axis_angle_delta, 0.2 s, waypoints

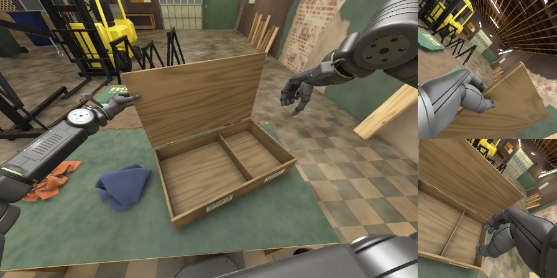R 414 -307 483, 0 0 -100, 100 0 0, 34, tips 13 16 105, 18 62 105, 3 62 105, -11 63 102, -23 65 92. L 700 156 420, 24 -97 0, -97 -24 3, 7, tips 13 -28 105, 15 -47 105, 4 -47 106, -10 -47 102, -23 -47 92. Base. Head -12 45. Camera 132 -17 692, 69 -15 -71, -21 -98 0

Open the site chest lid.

right position: 0.0 0.0 0.0; gripper: 3.3; thumb: 0.0 -0.1 0.0; index: 0.0 0.0 0.0; middle: 0.0 -0.1 0.0; ring: 0.0 -0.1 0.0; little: 0.0 0.0 0.0
left position: 0.7 0.1 -0.2; rotation: -0.09 1.00 -0.01 1.7; gripper: 0.9; thumb: 0.0 0.1 -0.1; index: 0.0 -0.2 0.0; middle: 0.0 -0.3 0.0; ring: 0.0 -0.2 0.0; little: 0.0 -0.3 0.0
base: 0.0 0.0 0.0
head: 0.1 0.0
